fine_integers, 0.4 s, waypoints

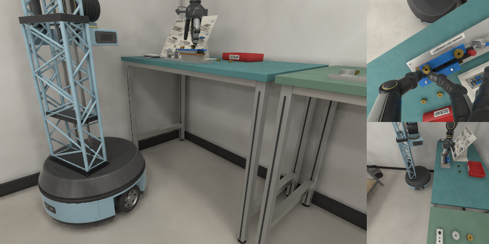R 355 -498 965, 1 0 -100, 79 62 0, 9, tips 0 -24 176, 30 126 155, 0 9 174, -30 126 155. Base. Camera -734 -1065 951, 81 47 -35, 50 -86 1
35535,-49817,96494,13677,28199,30,887,0,-2351,17597,3034,12645,15523,0,866,17411,-3034,12629,15517,0,0,0

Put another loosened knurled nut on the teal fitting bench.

35545,-49829,96753,13686,28200,32,1571,0,-2344,17573,3034,12651,15516,0,1572,17820,-3034,12549,15596,3,-9,2
